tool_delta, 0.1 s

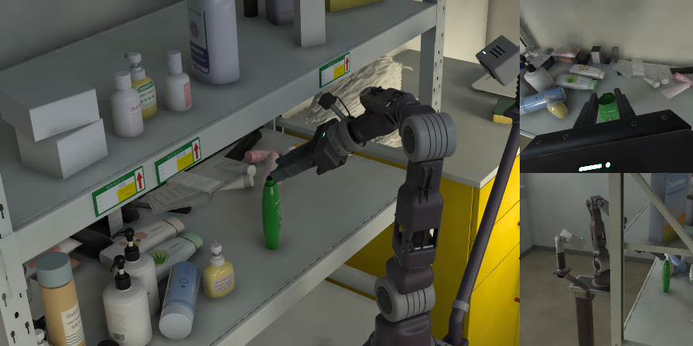R 2 826 1538, -77 55 31, 28 -15 95, 33. Camera 2068, -2 48 88, 100 5 0

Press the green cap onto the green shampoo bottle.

R509497513491500486467
